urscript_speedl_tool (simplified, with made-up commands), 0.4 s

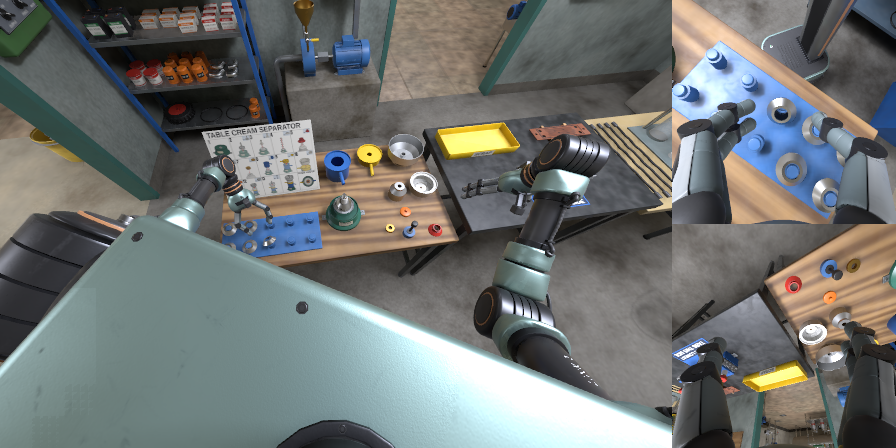R 447 537 355, 7 96 26, -96 0 28, 126, tips 0 -75 146, 12 74 147, -12 74 147. L -285 740 368, 34 83 -45, -75 -5 -66, 62, tips 0 40 146, 12 -39 146, -12 -40 147. Base. Camera 871, 0 89 45, 100 0 0

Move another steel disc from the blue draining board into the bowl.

right: speedl(in_tool([0.000, 0.000, 0.000, 0.00, 0.00, 0.00]), a=5)
right: rq_move(0)
right: set_thumb([0.000, 0.000, 0.000])
right: set_index([0.000, 0.000, 0.000])
right: set_middle([0.000, 0.000, 0.000])
left: speedl(in_tool([-0.002, 0.002, 0.000, -0.02, 0.02, 0.01]), a=5)
left: rq_move(129)
left: set_thumb([0.000, 0.000, 0.000])
left: set_index([0.000, 0.000, 0.000])
left: set_middle([0.000, 0.000, 0.000])
set_base([0.000, 0.000, 0.000])
